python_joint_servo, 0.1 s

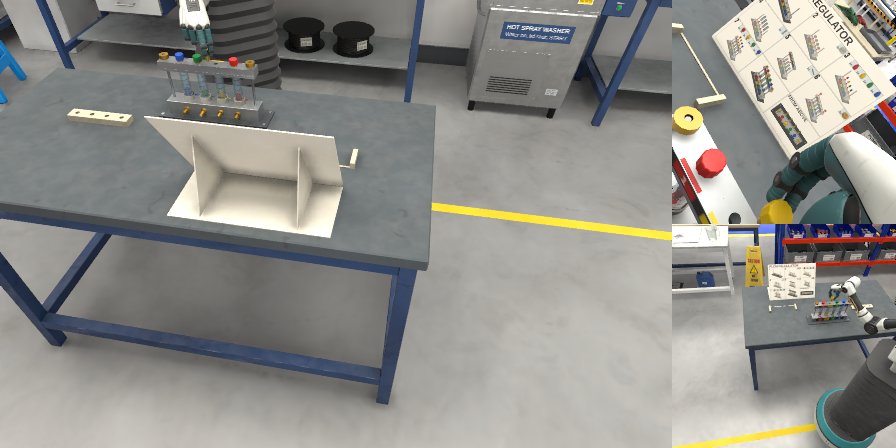R joints 37 4 92 -4 -91 8, 594 -282 1074, 2 -3 -100, 98 -19 3, 16, tips 15 31 124, 24 61 125, 7 61 125, -10 42 56, -22 42 51. Torso joints 448. Base. Camera 1889 -591 1663, -61 35 -71, 49 87 1
arm.servo_j([0.646, 0.074, 1.601, -0.065, -1.585, 0.141])
arm.gripper.move(0.016)
arm.move_thumb(0.015, 0.031, 0.124)
arm.move_index(0.024, 0.061, 0.125)
arm.move_middle(0.007, 0.061, 0.125)
arm.move_ring(-0.010, 0.042, 0.056)
arm.move_little(-0.022, 0.042, 0.051)
torso.move(0.448)
base.move(0.000, 0.000, 0.000)

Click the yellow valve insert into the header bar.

arm.servo_j([0.630, 0.027, 1.612, -0.093, -1.570, 0.119])
arm.gripper.move(0.001)
arm.move_thumb(0.019, 0.060, 0.113)
arm.move_index(0.021, 0.048, 0.120)
arm.move_middle(0.005, 0.046, 0.118)
arm.move_ring(-0.011, 0.043, 0.056)
arm.move_little(-0.021, 0.041, 0.052)
